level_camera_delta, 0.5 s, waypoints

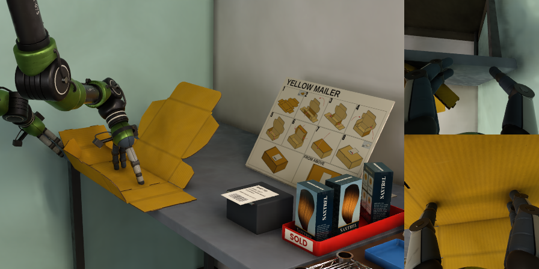R -207 581 1701, 15 98 10, -50 -2 87, 126, tips 0 -75 146, 12 75 146, -12 74 147. L -466 572 1916, 53 75 39, -58 -2 82, 66, tips 0 42 146, 12 -41 146, -12 -41 147. Base. Camera 1398, 0 27 96, 100 0 0

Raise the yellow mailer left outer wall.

R500511495497500499491t500511503i500464507m500500500 L546425464484518488501t500499500i500500500m500501500 B500500500
